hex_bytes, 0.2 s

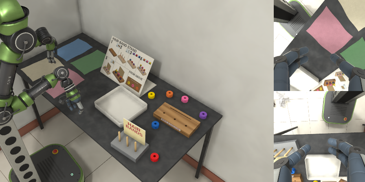R -342 1170 1087, 0 100 0, -76 0 65, 40, tips 0 -29 145, 12 28 147, -12 28 147. L -553 1150 1535, 0 100 -1, 9 0 100, 50, tips 0 34 145, 12 -33 146, -12 -33 146. Base. Camera 2214, 0 69 73, 100 0 0

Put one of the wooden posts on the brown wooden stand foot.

8037F6803800800800AE38008008008008008008008008007F97F87FE8008008009AF80080080080080080080080080093052F857
